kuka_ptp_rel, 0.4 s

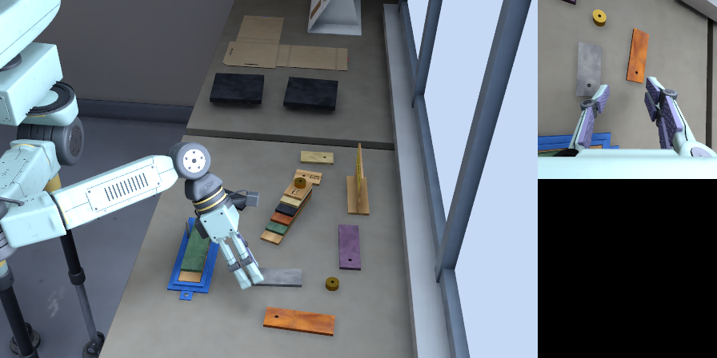R joints 85 99 -79 128 -108 80 31, 701 -179 85, 52 -22 -83, 16 -92 34, 58. Torso joints 562. Base. Camera 885 -1007 971, -14 77 -62, 98 19 2

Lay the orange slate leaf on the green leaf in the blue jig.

PTP_REL {A1 0.80, A2 -3.94, A3 -3.31, A4 -0.77, A5 -9.41, A6 -2.81, A7 9.54}
SET_torso({t1 1.1})
